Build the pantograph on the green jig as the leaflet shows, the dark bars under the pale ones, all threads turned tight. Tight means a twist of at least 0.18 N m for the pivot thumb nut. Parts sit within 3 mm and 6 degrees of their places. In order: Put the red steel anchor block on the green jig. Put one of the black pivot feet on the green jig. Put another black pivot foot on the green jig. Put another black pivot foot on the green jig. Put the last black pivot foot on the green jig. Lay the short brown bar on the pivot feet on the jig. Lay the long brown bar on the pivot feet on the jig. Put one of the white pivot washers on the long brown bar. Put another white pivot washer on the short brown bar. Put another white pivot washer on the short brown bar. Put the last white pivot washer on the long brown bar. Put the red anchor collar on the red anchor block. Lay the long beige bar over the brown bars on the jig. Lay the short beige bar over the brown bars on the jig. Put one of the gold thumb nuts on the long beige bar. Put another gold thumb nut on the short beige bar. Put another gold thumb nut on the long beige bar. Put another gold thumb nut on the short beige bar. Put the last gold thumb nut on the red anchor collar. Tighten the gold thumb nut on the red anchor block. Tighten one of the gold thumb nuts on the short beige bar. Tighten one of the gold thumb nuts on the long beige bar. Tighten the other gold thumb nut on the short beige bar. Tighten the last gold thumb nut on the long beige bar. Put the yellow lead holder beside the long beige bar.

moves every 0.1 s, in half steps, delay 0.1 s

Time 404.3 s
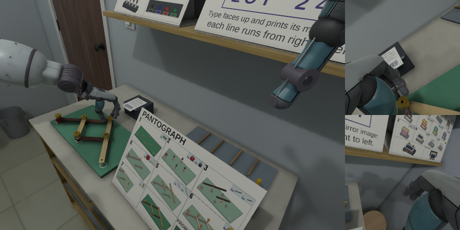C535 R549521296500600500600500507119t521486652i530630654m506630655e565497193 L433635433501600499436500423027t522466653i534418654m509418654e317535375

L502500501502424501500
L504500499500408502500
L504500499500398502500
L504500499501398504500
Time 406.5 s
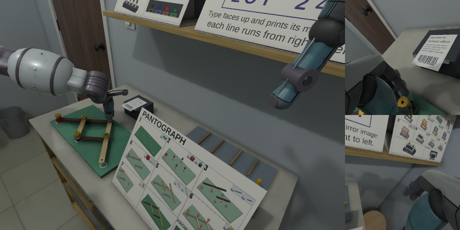C535 R549521296500600500600500507119t521486652i530630654m506630655e565497193 L434635434500600500530500405019t522462653i534422654m509423654e333548389

Lt500494499i500501500m500502499
Lt501488497i499503499m500504498
L500500500500516498500t501490497
L500500500500556498500t501491498i499504499m500505499e454476468
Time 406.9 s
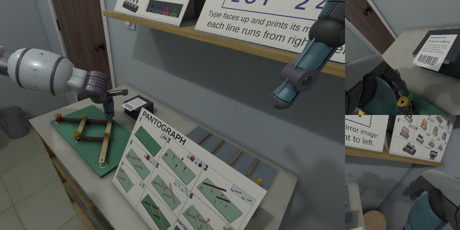C535 R549521296500600500600500507119t521486652i530630654m506630655e565497193 L434635434500600500529500404017t522460653i533422654m509423654e332548389

L498500500500590500500i500505499
L496500499500602498500t501490497m500506498
L496500499500598498500t501487496i499506498
L498500500499584496500
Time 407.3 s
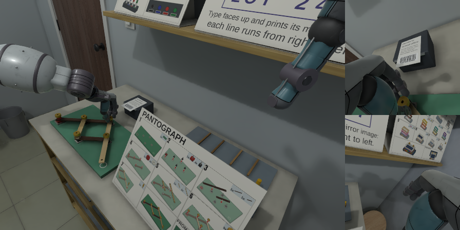C535 R549521296500600500600500507119t521486652i530630654m506630655e565496192 L434635433499600499470499405016t523460653i534423654m509424654e322542381

L500500500499572496500t500488497e471478472
L498500500499566496500m499506498
L498500500499558496500
L499500502500550498500e507474503
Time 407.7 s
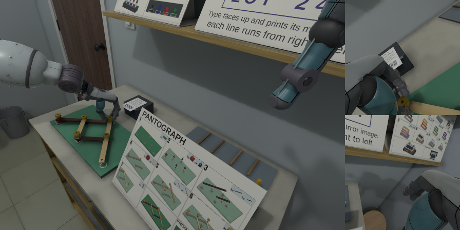C535 R549521296500600500600500507119t521486652i530630654m506630655e565496193 L434635433500600500427500432016t522460653i533423654m509424654e317536375

L500500502500546498500
L500500502498546499500
L500500502498546499500
L500500502500548500500
